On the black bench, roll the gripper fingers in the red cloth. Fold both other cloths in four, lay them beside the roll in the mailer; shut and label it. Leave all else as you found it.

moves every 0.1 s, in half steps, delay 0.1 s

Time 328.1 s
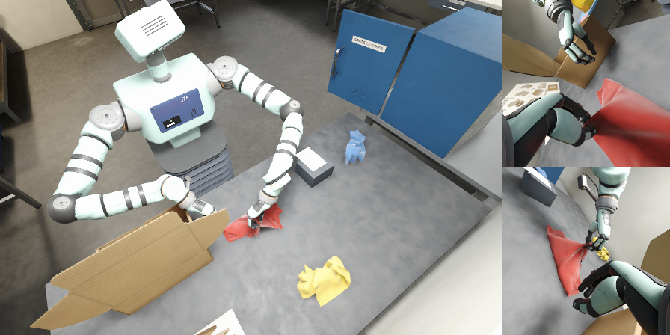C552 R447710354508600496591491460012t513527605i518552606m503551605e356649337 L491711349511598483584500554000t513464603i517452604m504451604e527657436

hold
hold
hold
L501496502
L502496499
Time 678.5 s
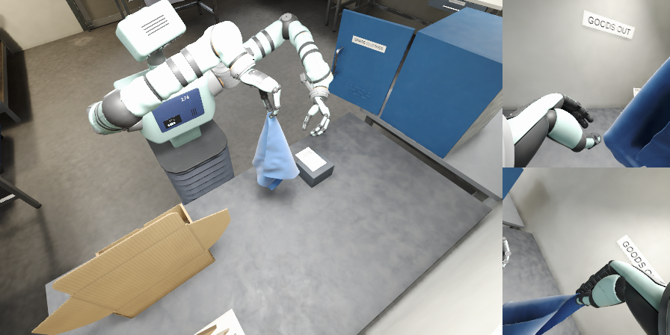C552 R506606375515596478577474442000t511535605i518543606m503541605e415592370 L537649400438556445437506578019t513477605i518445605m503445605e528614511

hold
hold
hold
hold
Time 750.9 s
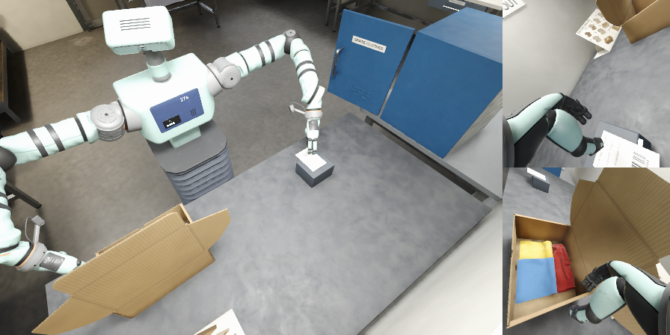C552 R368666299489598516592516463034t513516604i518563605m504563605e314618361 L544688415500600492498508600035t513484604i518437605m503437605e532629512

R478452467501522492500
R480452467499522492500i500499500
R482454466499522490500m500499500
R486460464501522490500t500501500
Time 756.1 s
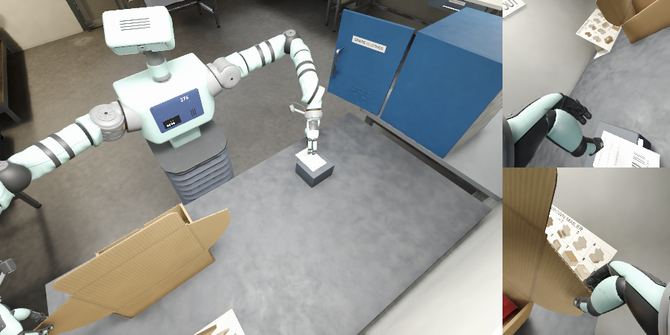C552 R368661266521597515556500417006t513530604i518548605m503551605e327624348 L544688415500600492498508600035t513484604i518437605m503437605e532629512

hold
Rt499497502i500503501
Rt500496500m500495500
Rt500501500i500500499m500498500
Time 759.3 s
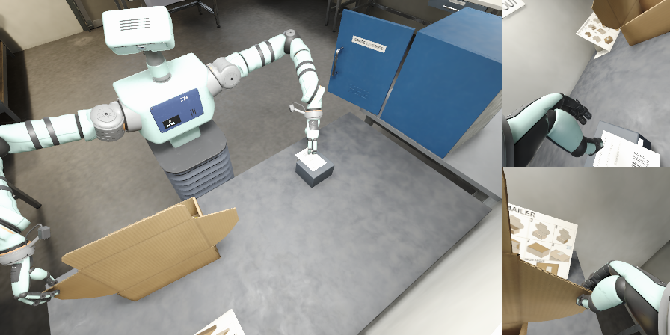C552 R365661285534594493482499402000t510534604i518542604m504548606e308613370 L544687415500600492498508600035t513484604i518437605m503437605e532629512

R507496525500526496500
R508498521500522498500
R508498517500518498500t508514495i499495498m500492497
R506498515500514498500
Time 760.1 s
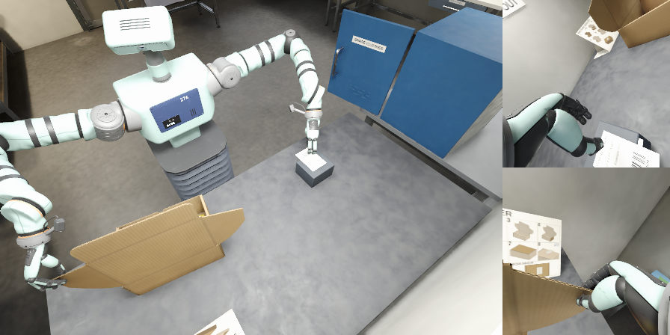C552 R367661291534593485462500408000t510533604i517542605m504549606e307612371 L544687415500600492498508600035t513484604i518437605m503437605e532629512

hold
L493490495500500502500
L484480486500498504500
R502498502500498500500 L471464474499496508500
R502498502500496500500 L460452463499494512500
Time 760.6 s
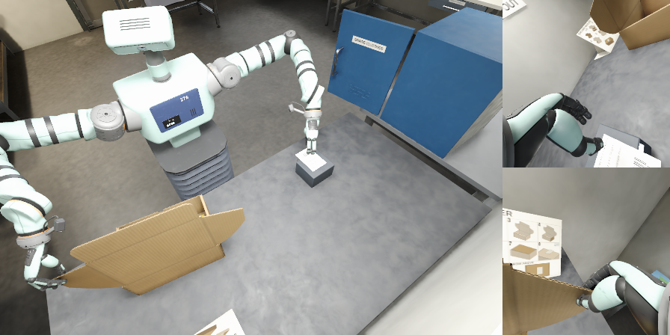C552 R367661291534593485462500408000t510533604i517542605m504549606e307612371 L542685412498600492497508600035t513484604i518437605m503437605e533630510

R500498502502496500500 L453444456499494512500
R498498502502496500500 L451442454501494512500
R500498502500496500500 L451442454500494514500
R500498502500496500500 L451440454498496514500
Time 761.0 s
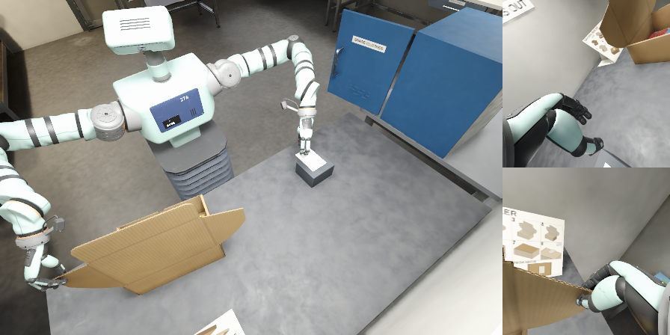C552 R367661291535593487465500406000t510533604i517542605m504549606e307612371 L531673402489599491491508599035t513484604i518437605m503437605e537634501

R500498502500494500500 L451440456498496514500
R500498502500494500500 L449442456498494514500
R500498502500496500500t509514495m500490495 L451442454498494514500
R500498502500496500500 L451442454498494514500
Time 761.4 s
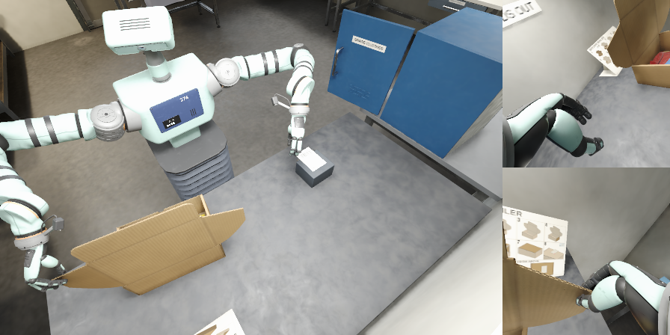C552 R367661291535593489470500405000t511533604i517542605m504549606e307612372 L520660392479597490486507599035t513484604i518437605m503437605e540636488

R500498502500494500500 L451442456498494514500
Rm500492496 L451442454498494514500
R500496502500496500500 L451444454498494514500
R500496502500494500500 L451448452498494514500
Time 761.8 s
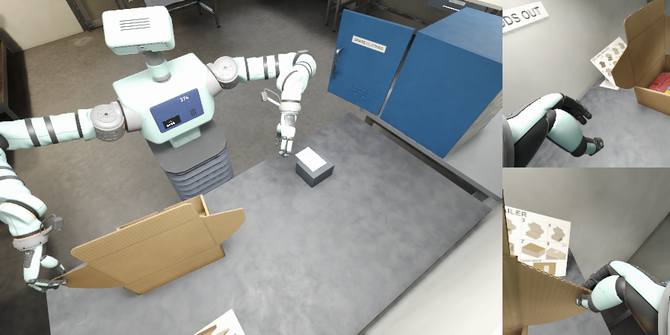C552 R367661291535593490473500404000t511533604i517542605m503548606e307612372 L509648381470595489481505598035t513484604i518437605m503437605e541633472

R500498502500496500500 L453452454497494512500
R500498502500496500500 L455454456497494512500
R500496504500494500500 L459458457497494512500
Rm501491496 L459464457497494512500t500499500i500501500m500501500
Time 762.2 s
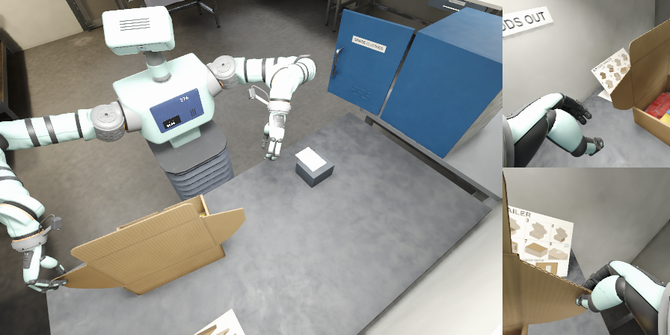C552 R367661290535593491477499403000t511533604i517542605m503548606e307612372 L500639371463592487476504597035t513484604i518437605m503437605e540630461

R500498502500496500500 L459464457497494512500t500500501
R500496502500494500500 L461464457497494510500
R500496502500494500500 L461466457497494510500
R500496502500496500500 L461468455497494512500
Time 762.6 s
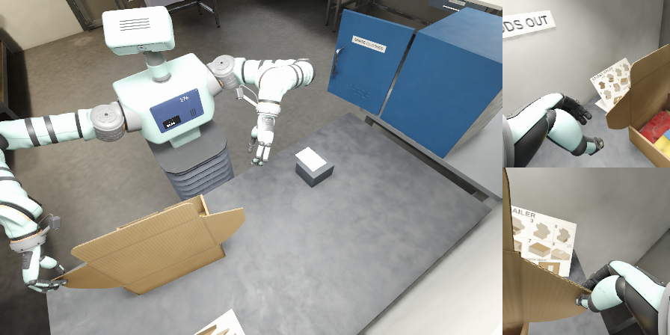C552 R367661290535593493482499402000t511533605i517542605m503548606e307612373 L490630359455588483471503596034t513484605i518438605m503437605e535625446

R500496504500496500500 L461466455497494512500
R500496504500496500500 L461466455497494512500t500499499
R500496504500496502500 L459466457497494512500
R500496502500494502500 L459466457497494512500
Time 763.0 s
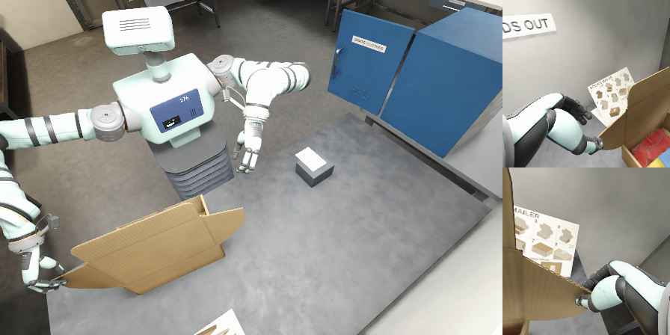C552 R367661290535594494485499401000t512533605i517542605m503547605e306612373 L480623348448583480467502594033t513484605i518438605m503438605e528621435

R502496502502494500500 L461466457495494509500
R502496504500496500500 L461468455495494509500
R502496504500496500500 L461470455497494512500
R502496504500494500500 L462472459497494512500i500501500
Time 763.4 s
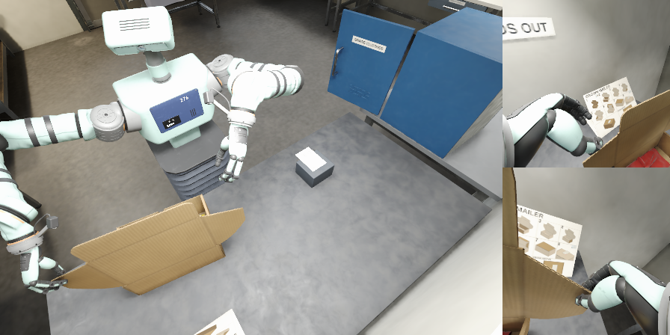C552 R367661290534594496489500401000t512533605i517543605m503547605e306612373 L471616337442578477463500593033t513483604i518438605m503438605e520617425

R502496502500494500500 L466484466497496510500m500501500
R502496502500496500500 L467498474497496506500
R502496504500496500500 L470510482t500496500i500503500m500502500
R500496504500496500500 L473520489498500502500t500499500i500501500m500501500
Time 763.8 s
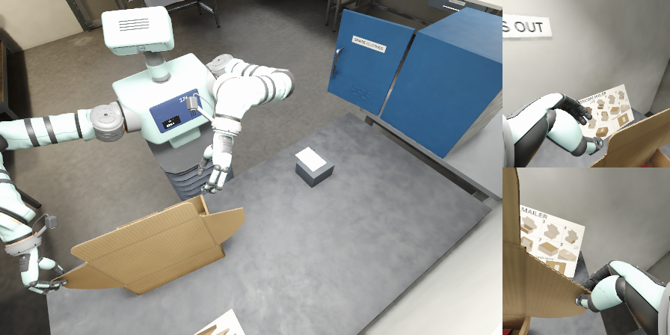C552 R367661290535594498494500400000t512533605i517543605m503547605e306612373 L463615329439575474460499592032t513483604i518439605m503438605e514616419

R502496504500494500500 L475524491t500497500i500503500m500501500
L479526493t500501500i500499500
R500496504500498500500 L482520496
R500496504500498502500 L490510499
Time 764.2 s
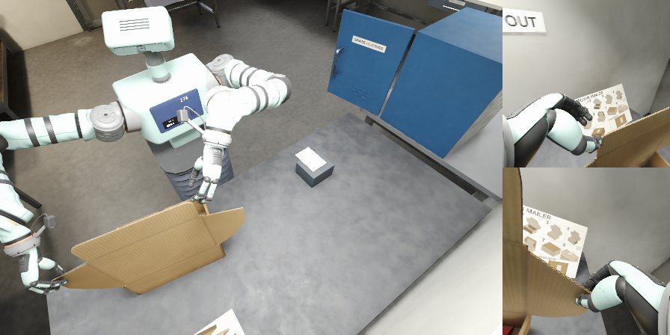C552 R367661290535594499497500400000t512533605i517543605m503546605e306612373 L457621326438574474461499592029t513481604i518440605m503439605e512619417

hold
R502496502500500500500 L500498504
hold
hold
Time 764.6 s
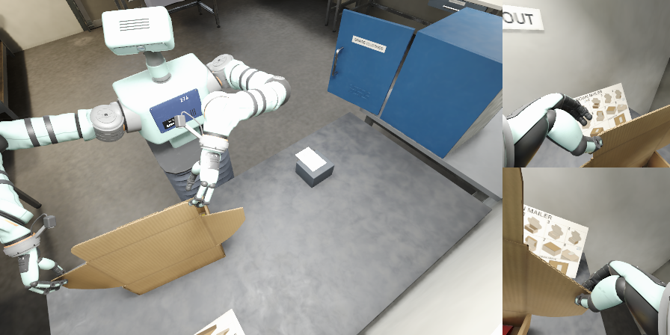C552 R367661290534594499498500400000t513533605i517543605m503546605e307612373 L456622325438574474461500592030t513482604i518439605m503439605e511620416

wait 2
R502496504 L503496506
R501496506 L505496507
L505498507
hold
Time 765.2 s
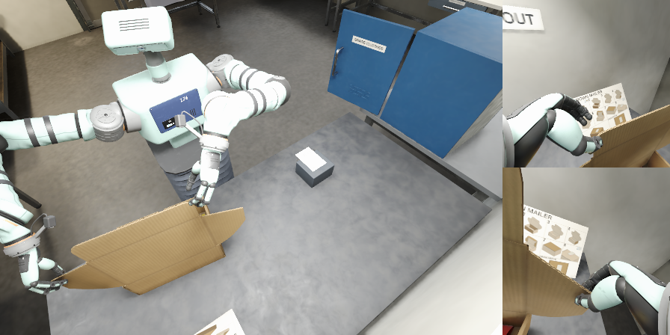C552 R367661291534594499498500400000t513533605i517543605m503546605e306612373 L457622326438574474461500592030t513482604i518439605m503439605e512620417

R504496504
hold
hold
hold
Rt507518493i500492497m501492496 L498500502t500499500i500501500
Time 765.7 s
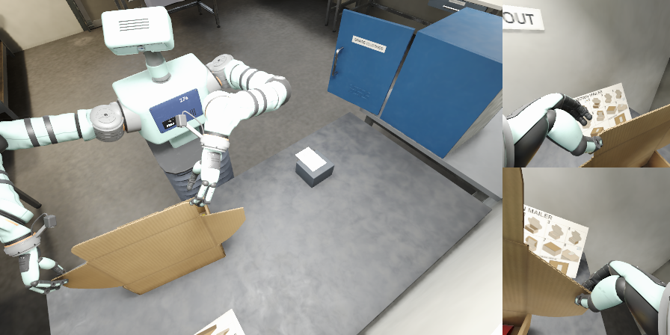C552 R367661291534594499498500400000t513533605i517543605m503546605e307612373 L457622326438574474461500592030t513482604i518439605m503439605e512620417

Rt508527487i499486493m501489494 L494504501t500498500i500502500m500501500
Rt508530484i499483491m501487493 L488512499t500497500i500503500
L482520496t500499500m500502500
L480522496t500497500i500503500
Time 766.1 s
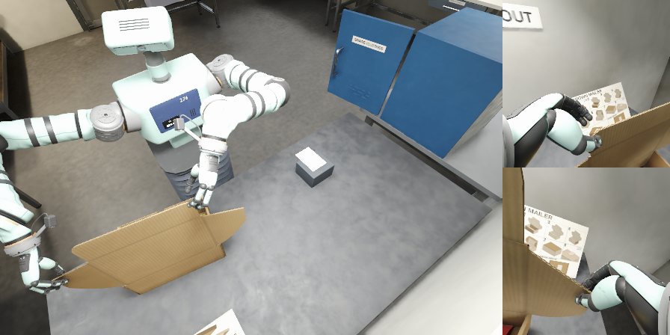C552 R367661291534594499498500400000t512534604i518542605m501546605e307612373 L454625325438574474461500592026t513480604i518442605m503440605e511622415

Rm503488493 L480522496t500491498i499507498m500504499
L478522495t499500500i500501500m500501500
L480520496t500495499i500504499m500503499
L486514496t500503501i500497501m500500501
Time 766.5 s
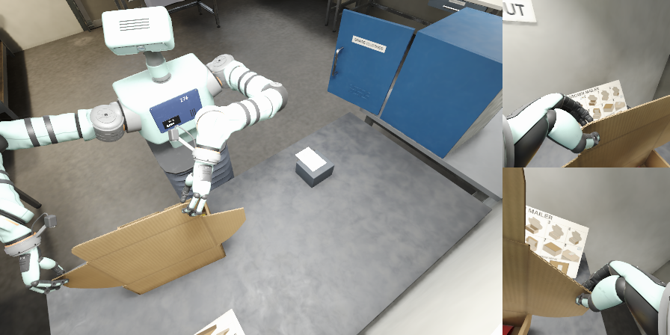C552 R367661291534594499498500400000t512534604i517542605m502546605e307612373 L450630323438574474461500592020t513476604i518445605m503443605e509624413

L492508499t500498500i500501500m500501500
Lt500502501i500497501
L500498504
Lt500499500i500502500m500503500
Lt500497499m500501500
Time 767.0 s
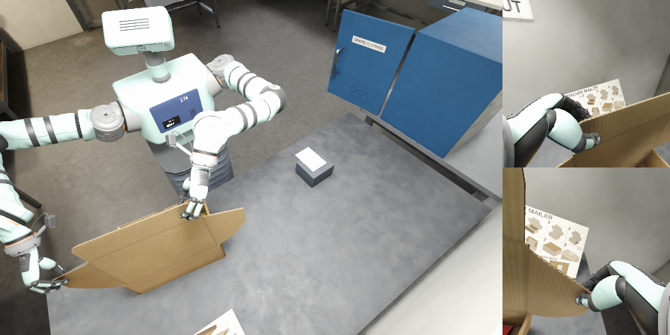C552 R367661291534594499498500400000t512534604i517542605m502546605e307612373 L449632322438574474461500592020t513477604i518444606m503444605e508625413

Lt501487497i500510498m500504499
Lt500499500i500501500m500501500
Lt501491498i500506498m500504499
Lt499504502i500497501m500501501
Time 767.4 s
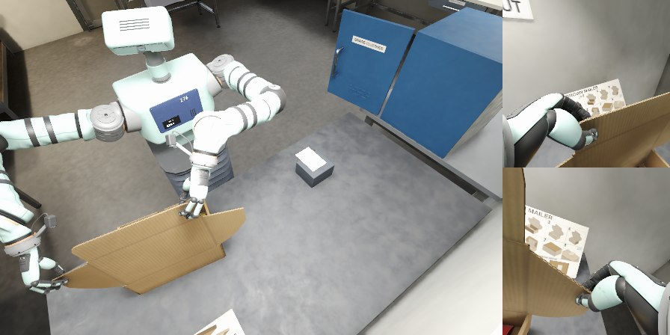C552 R367661291534594499498500400000t512534604i517542605m502546605e307612373 L449632322438574474461500592010t513470603i518450605m503447605e508625413

Lt500498500i500503500m500501500
Lt499504502i500498501m500500501
Lt500498500i500501500m500501500
Lt501487495i499508497m500505498
Lt500499500i500501500m500501500
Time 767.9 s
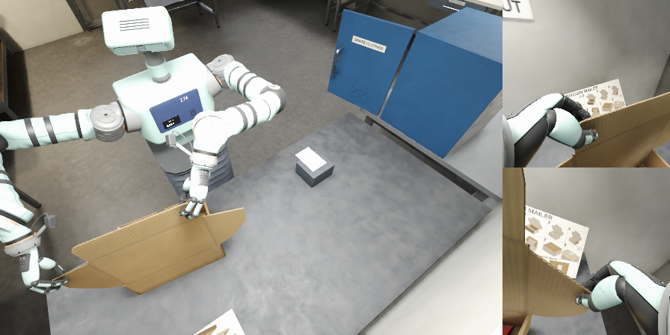C552 R367661291534594499498500400000t512534604i517542605m502546605e307612373 L449632322438574474461500592005t513468603i518452605m503449605e508625413

Lt501492497i500505498m500503499
Lt501487495i500509497m500504499
Lt502484493i499511496m500505498
Lt502483492i499512495m500505498
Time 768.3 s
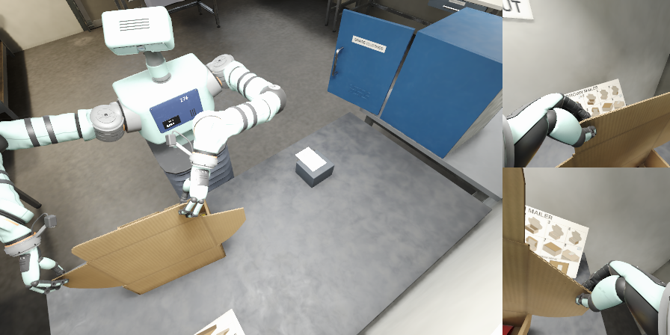C552 R367661291534594499498500400000t512534604i517542605m502546605e307612373 L449632322438574474461500592000t513464602i517454604m503452604e508625413

Lt503480489i499515493m501506497
Lt503479489i499515492
Lt503478489i499517492m501507497
hold
Lt502477487i495515492
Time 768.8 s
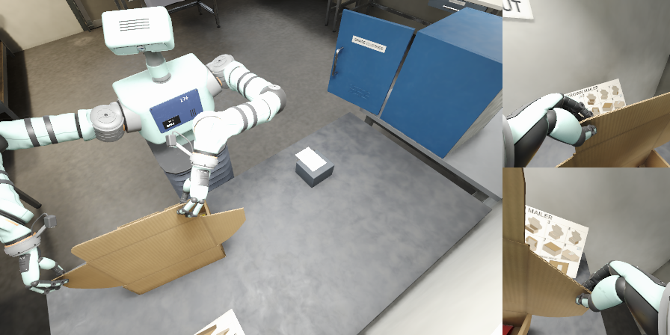C552 R367661291534594499498500400000t512534604i517542605m502546605e306612373 L449632322438574474461500592000t514464603i520455604m504453604e508625413

Li496516492
hold
hold
R500496504500502500500
R500496504500504500500 L502496504500498500500
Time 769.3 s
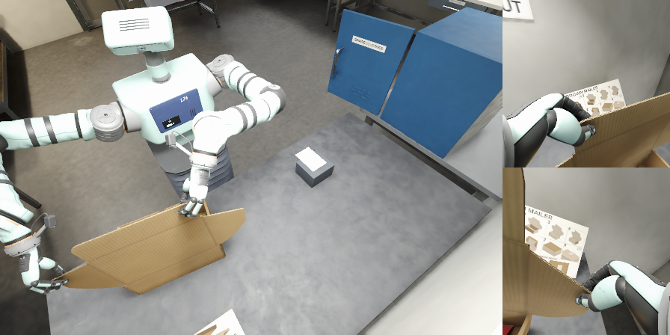C552 R367661291534594499498500400000t512534604i517542605m502546605e306612373 L449632322438574474461500592000t513464602i518454604m504453604e508625413

R500496504500508500500 L500496504
R499496506500510500500 L500496504500498500500
R499496506500512500500t510530483m502487493 L498496504500498500500
R499496506500514500500 L498496502500498500500
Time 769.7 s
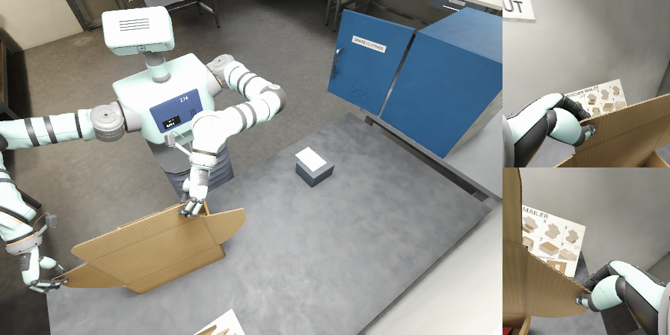C552 R367661291534594497491500400000t512534604i517542605m502547605e306611373 L448632322439574473459500591000t513463602i518454604m504453604e508624413

R499496508500516500500 L498496502500498500500
R501496508500516500500 L496496504500498500500
R501496506500514500500 L496498504500498500500
R501494506500514500500 L496498504500498500500t504478488i499517491m500508496
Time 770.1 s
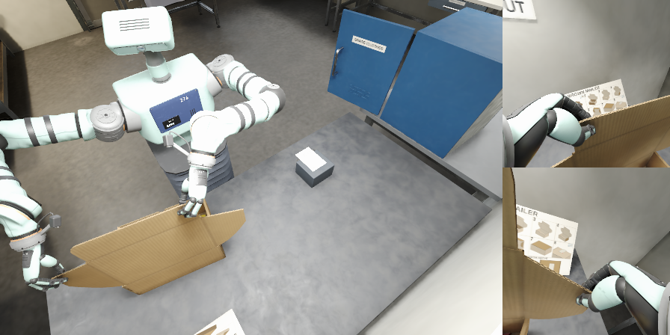C552 R367661292533594493480500402000t511534604i517542605m502548606e306611373 L448632322439574472457499590000t513463602i518454604m504453604e507624412

R501494506500514500500 L496498502500496500500
R503496506498514500500 L494496501
R503496506500514500500t512529484m502484491 L494498503500498500500
R503496506500514500500
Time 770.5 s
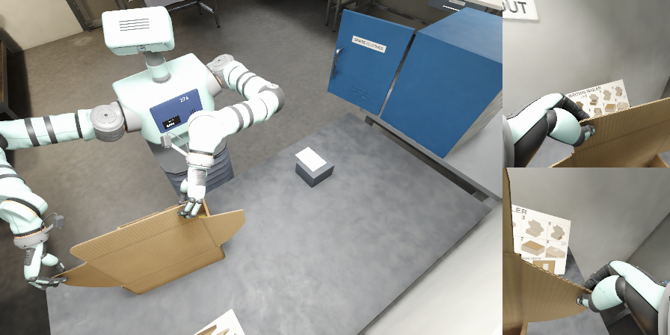C552 R366661292532594490471499404000t510535604i517542604m502548606e307611373 L448632321440574471455500589000t512463602i516454604m504453604e507623412

R505494507500512500500 L494498503500498500500
R507494507500512498500 L494498501500496500500
R507496507500512498500 L492498501
R507496509500510500500 L492498501500498502500
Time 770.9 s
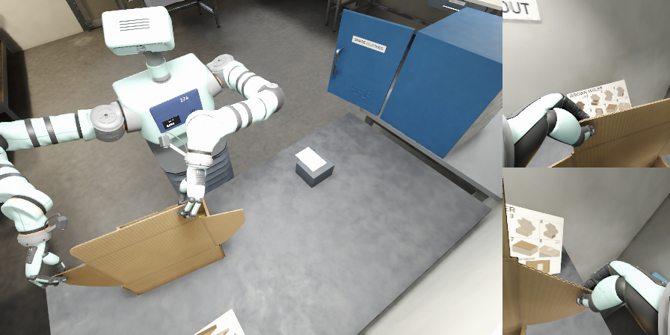C552 R366661293531594487461500408000t510535604i517542604m504549606e307612372 L447631321441575469453500588000t511463602i516454604m504453604e506623412

R509494509500508500500 L492500503
R509496507500508498500t513528484m500482490 L490500503500498500500
R509496507500508498500 L490500501500498500500
R509496507500508500500 L490500499500498500500
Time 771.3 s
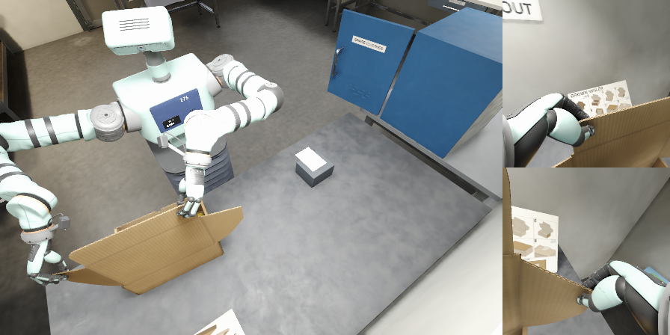C552 R367661294530594484455500411000t511535604i517543605m504548606e308612371 L447631321442574468451500587000t512463602i516454604m504453604e506622412

R509496505500508500500 L490502501500498500500
R509498505500508498500 L488502501500498500500t506479489
R509498505500506498500 L488502501500498500500
R509498505500506500500
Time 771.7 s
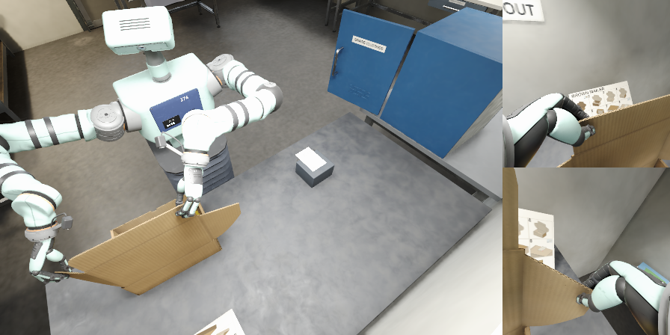C552 R368661294530594482450500413000t512535604i517543605m504547605e308613370 L446631321442574466449500586000t512463602i516454604m504453604e505622411

R510500503500506500500 L490504499500498500500
R508500503502506500500 L490504497
R508502503 L488504497500498500500
R508502503500504498500
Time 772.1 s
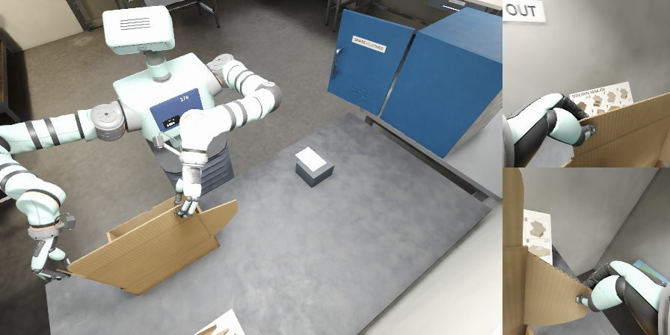C552 R369660295528594482447499415000t513535604i517543605m504547605e309613368 L446631321443574464447501585000t513463602i516454604m504453604e504621411

R508502503500506498500t512528484i499481490m500485491 L488504499502498500500
R510502503 L488506499
R508502503502502500500 L488506497500498500500
R506502503502504500500 L488506497
